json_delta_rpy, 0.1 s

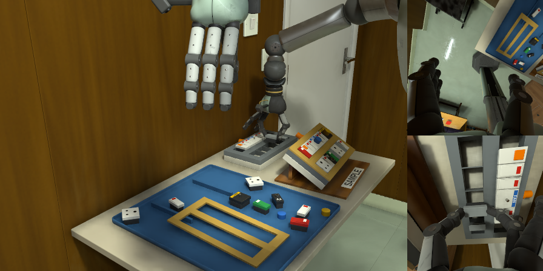R 432 -572 81, 0 1 -100, 92 -39 0, 39, tips 0 -28 145, 23 103 128, 0 28 146, -23 84 143. L 418 245 457, 0 0 -100, 0 -100 0, 126, tips 0 76 145, 23 -74 147, 0 -74 147, -23 -74 147. Base. Camera 279 813 598, 27 -90 -35, -96 -28 -2

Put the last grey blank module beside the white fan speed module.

{"right": {"position": {"x": -0.2, "y": -0.1, "z": -3.5}, "grip": 0.19}}
